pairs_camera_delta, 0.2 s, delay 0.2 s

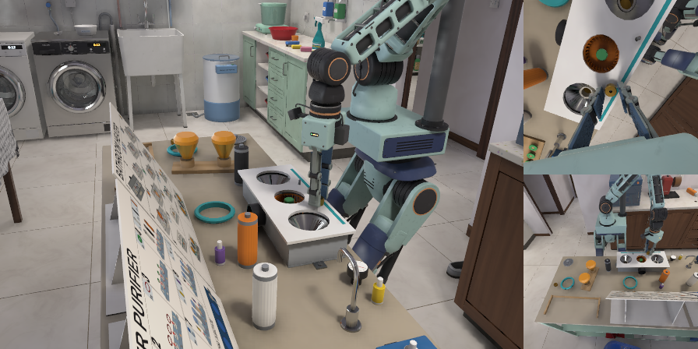R 127 42 991, -2 91 41, 50 -35 79, 31. Base. Camera 1361, 2 -91 -41

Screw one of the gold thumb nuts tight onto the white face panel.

position x=+0 y=+0 z=+0 rotation rx=+1.0 ry=-47.8 rz=-21.4 grip=-1 | base forward=+0 left=+0 turn_left=+0.0
